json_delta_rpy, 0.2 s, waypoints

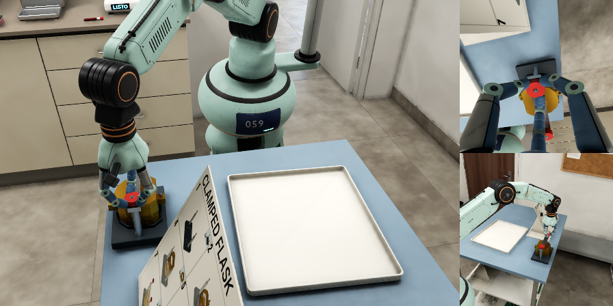R 510 -390 132, 2 -1 -100, -68 -74 -1, 23, tips 0 -21 146, 19 3 145, -12 15 145. Base. Camera 1155 -324 693, -79 17 -59, 21 98 -1

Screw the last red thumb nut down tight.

{"arm": {"position": {"x": -0.3, "y": 1.2, "z": 1.0}, "rotation": {"roll": 0.0, "pitch": 0.0, "yaw": -5.5}, "grip": 0.06, "thumb": {"thumb_x": 0.0, "thumb_y": 23.0, "thumb_z": -12.4}, "index": {"index_x": -33.1, "index_y": -6.0, "index_z": -18.0}, "middle": {"middle_x": 18.0, "middle_y": -28.0, "middle_z": -19.0}}, "base": {"forward": -0.1, "left": 0.0, "turn_left": 0.0}}
